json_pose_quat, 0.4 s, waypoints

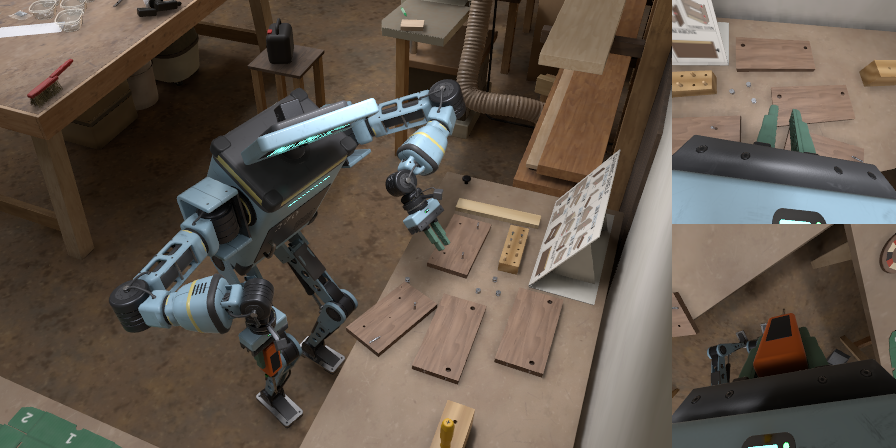R 407 -415 1004, 1 0 -100, 0 -100 0, 42. L 505 172 993, 71 1 -70, 1 -100 0, 18. Base. Camera 1211 -981 2312, -51 53 -68, 75 66 -5
{"right": {"position": [0.407, -0.415, 1.004], "rotation": [0.001, 1.000, 0.000, 0.004], "gripper": 0.042}, "left": {"position": [0.505, 0.172, 0.993], "rotation": [0.001, -0.923, -0.004, -0.385], "gripper": 0.018}, "base": [0.000, 0.000, 0.000]}

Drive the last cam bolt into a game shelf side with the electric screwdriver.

{"right": {"position": [0.406, -0.415, 1.005], "rotation": [0.003, 1.000, 0.001, 0.005], "gripper": 0.032}, "left": {"position": [0.505, 0.172, 0.994], "rotation": [0.002, -0.922, -0.006, -0.388]}, "base": [-0.002, -0.066, -0.094]}
